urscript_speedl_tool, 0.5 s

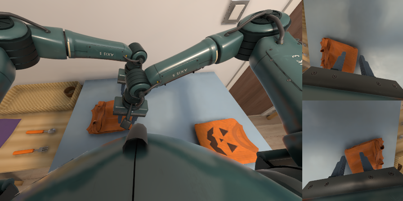R -100 400 213, -31 95 -2, -94 -31 -11, 42. L -116 404 369, -31 95 -4, 95 31 10, 42. Base. Head -6 52. Camera 488, 0 78 62, 100 0 0

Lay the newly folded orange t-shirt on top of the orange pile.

speedl(in_tool([0.000, -0.024, 0.006, -0.03, -0.01, 0.00]), a=5) # right
rq_move(157) # right
speedl(in_tool([0.000, 0.025, 0.006, 0.03, 0.00, 0.00]), a=5) # left
rq_move(159) # left
set_base([0.000, 0.000, 0.000])
set_head([0.00, 0.00])
